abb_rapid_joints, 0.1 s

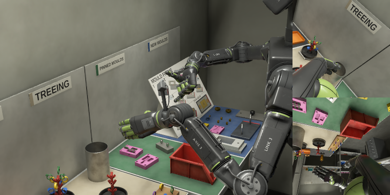R joints 61 57 -67 115 -57 36 -19, 458 -43 308, 46 86 23, -37 42 -83, 72, tips 15 -12 123, 15 105 124, 6 43 74, -10 40 66, -22 39 59. L joints 17 41 -8 122 42 -60 97, 529 198 268, 44 -82 -37, -82 -54 21, 96, tips 15 12 123, 21 -106 124, 4 -106 125, -13 -107 122, -28 -104 102. Torso joints 467. Base. Camera 125 1388 847, 27 -89 -37, -96 -28 -4
T_ROB_R: MoveAbsJ [61.0,57.2,-66.6,115.3,-56.6,35.7,-18.7], vmax, fine, tool0;
T_ROB_R: g_MoveTo 71.7;
T_ROB_R: Set_thumb [15.1,-12.3,123.0];
T_ROB_R: Set_index [15.1,105.4,123.7];
T_ROB_R: Set_middle [5.9,43.3,74.3];
T_ROB_R: Set_ring [-9.7,40.2,65.8];
T_ROB_R: Set_little [-21.6,38.8,59.5];
T_ROB_L: MoveAbsJ [17.2,41.0,-8.5,122.2,41.5,-59.7,97.0], vmax, fine, tool0;
T_ROB_L: g_MoveTo 96.0;
T_ROB_L: Set_thumb [15.0,12.0,123.1];
T_ROB_L: Set_index [21.1,-105.6,124.2];
T_ROB_L: Set_middle [4.0,-106.2,125.3];
T_ROB_L: Set_ring [-12.6,-106.9,121.5];
T_ROB_L: Set_little [-28.1,-104.4,102.2];
Set_torso [466.9];
Set_base [0.0,0.0,0.0];

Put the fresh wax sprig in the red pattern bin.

T_ROB_R: MoveAbsJ [62.0,53.2,-68.0,111.0,-41.5,26.0,-19.1], vmax, fine, tool0;
T_ROB_R: Set_thumb [14.9,-12.0,123.1];
T_ROB_R: Set_index [15.0,105.7,124.2];
T_ROB_R: Set_middle [6.0,43.1,74.4];
T_ROB_R: Set_ring [-9.7,40.5,65.7];
T_ROB_R: Set_little [-21.5,38.8,59.4];
Set_base [0.0,0.2,0.0];
